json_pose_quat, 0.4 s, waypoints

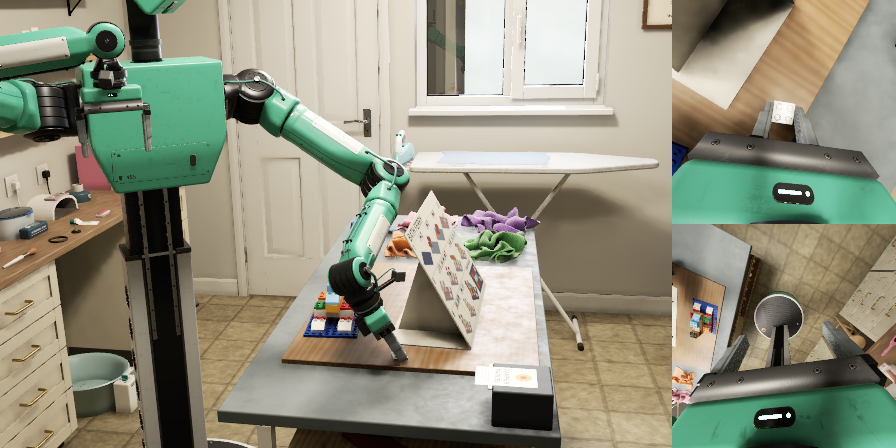R 404 -131 1347, 0 0 -100, 0 -100 0, 110. L 585 397 873, 12 48 -87, 97 -25 0, 31. Base. Camera 1979 -308 1604, -89 36 -27, 39 92 -3
{"right": {"position": [0.404, -0.131, 1.347], "rotation": [0.000, 1.000, 0.000, -0.001], "gripper": 0.110}, "left": {"position": [0.585, 0.397, 0.873], "rotation": [0.158, -0.763, -0.593, -0.203], "gripper": 0.031}, "base": [0.000, 0.000, 0.000]}

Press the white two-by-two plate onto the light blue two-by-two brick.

{"left": {"position": [0.585, 0.396, 0.897], "rotation": [0.157, -0.763, -0.594, -0.203], "gripper": 0.021}}
